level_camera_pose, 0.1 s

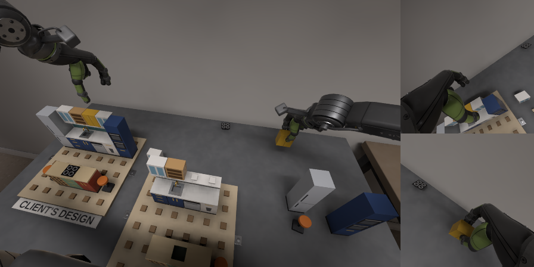R 308 452 414, 0 100 1, 21 -1 98, 25, tips 15 27 124, 23 67 125, 7 67 125, -10 43 56, -22 42 51. L -297 279 432, 1 100 -1, -19 -1 -98, 74, tips 15 -2 124, 24 -91 126, 7 -91 126, -10 -40 66, -21 -39 60. Base. Head 12 47. Camera 575, 0 73 68, 100 0 0
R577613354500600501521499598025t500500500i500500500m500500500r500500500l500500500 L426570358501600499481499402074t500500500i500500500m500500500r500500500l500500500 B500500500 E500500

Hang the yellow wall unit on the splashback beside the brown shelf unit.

R565609347500600500520500598010t501514496i499492498m499492497 Lt500499500m500501500
